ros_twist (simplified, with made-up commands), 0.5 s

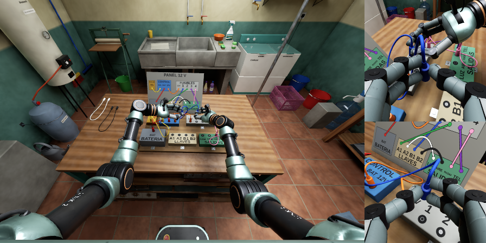R 744 -101 157, 79 45 -41, 54 -83 13, 4, tips 0 -11 145, 12 11 146, -12 8 146. L 677 8 220, 31 -86 -39, -95 -30 -9, 5, tips 0 12 145, 12 -10 146, -12 -10 147. Base. Head 0 48. Camera 134 0 747, 67 0 -74, 0 -100 0

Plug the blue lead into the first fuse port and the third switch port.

right_twist: {linear: {x: -0.003, y: -0.004, z: -0.035}, angular: {x: 0.00, y: 0.00, z: -0.01}}
right_gripper: {position: 0.000}
right_thumb: {thumb_x: 0.000, thumb_y: 0.000, thumb_z: 0.000}
right_index: {index_x: 0.000, index_y: 0.000, index_z: 0.000}
right_middle: {middle_x: 0.000, middle_y: 0.000, middle_z: 0.000}
left_twist: {linear: {x: -0.001, y: 0.000, z: -0.022}, angular: {x: 0.02, y: 0.00, z: 0.00}}
left_gripper: {position: 0.000}
left_thumb: {thumb_x: 0.000, thumb_y: 0.000, thumb_z: 0.000}
left_index: {index_x: 0.000, index_y: 0.000, index_z: 0.000}
left_middle: {middle_x: 0.000, middle_y: 0.000, middle_z: 0.000}
cmd_vel: {linear: {x: 0.000, y: 0.000}, angular: {z: 0.000}}
head: {pan: 0.00, tilt: 0.00}
